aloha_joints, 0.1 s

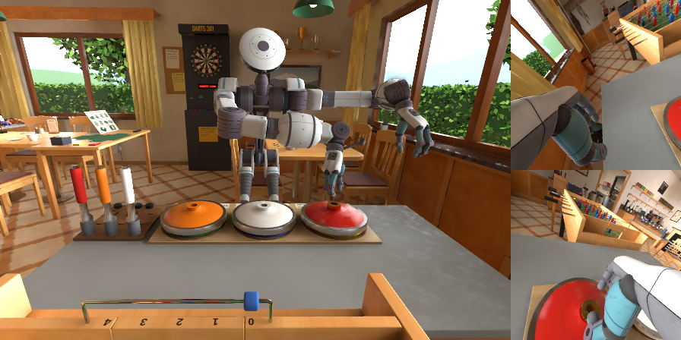R joints 109 -5 -95 87 -135 104 -50, 683 280 141, 10 11 -99, 81 -59 2, 32, tips 24 22 136, 24 95 139, 9 54 92. L joints 113 93 -78 116 66 -68 47, 623 571 302, -1 1 -100, -94 -34 1, 50, tips 22 -23 153, 30 -93 154, 6 -93 154. Torso joints 405. Base. Camera 1563 -43 505, -96 1 -29, 1 100 1
[1.967, 1.622, -1.367, 2.026, 1.150, -1.189, 0.828, 0.42, 0.022, -0.023, 0.153, 0.030, -0.093, 0.154, 0.006, -0.093, 0.154, 1.908, -0.087, -1.661, 1.525, -2.352, 1.806, -0.878, 0.27, 0.024, 0.022, 0.136, 0.024, 0.095, 0.139, 0.009, 0.054, 0.092, 0.405, 0.000, 0.000, 0.000]

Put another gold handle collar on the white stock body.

[1.968, 1.622, -1.367, 2.027, 1.150, -1.190, 0.828, 0.42, 0.022, -0.023, 0.153, 0.030, -0.094, 0.154, 0.006, -0.094, 0.154, 1.972, -0.079, -1.608, 1.553, -2.284, 1.875, -0.895, 0.28, 0.024, 0.022, 0.136, 0.024, 0.095, 0.139, 0.009, 0.054, 0.092, 0.405, 0.000, 0.000, 0.000]
